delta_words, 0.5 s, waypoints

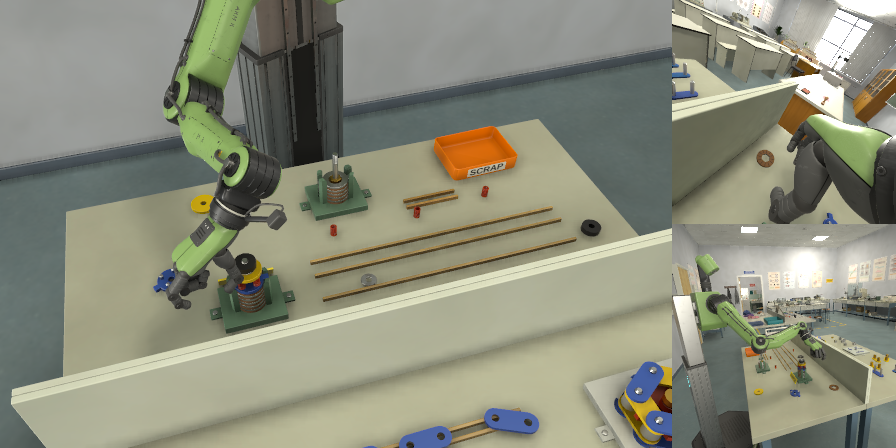R -214 793 598, 0 99 -16, -86 -8 -51, 37, tips 15 11 113, 15 82 114, 6 44 74, -10 40 66. Base. Camera 1749, -1 72 69, 100 1 0

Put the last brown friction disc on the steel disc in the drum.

R left 5 down 104 near 5 cw 2 close 1t500500500m500500499r500500500 B500500500
